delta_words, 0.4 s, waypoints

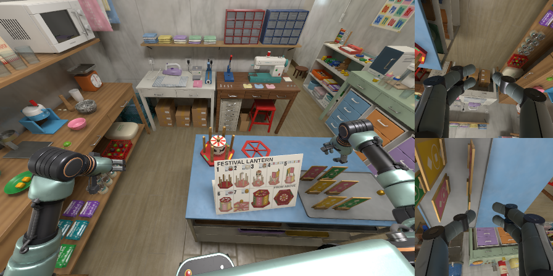R 622 578 426, 34 92 18, -19 -12 97, 26, tips 0 -22 145, 12 21 147, -12 21 147. L -364 488 301, -7 87 49, -99 0 -15, 26, tips 0 22 145, 12 -21 147, -12 -20 146. Base. Camera 804, 0 73 69, 100 0 0

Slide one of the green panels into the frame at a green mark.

R right 63 down 30 near 21 tipnear 2 cw 11 tipleft 2 close 1t500500500i500500499m500500500 L right 0t500500500i500499499m500500500 B500500500
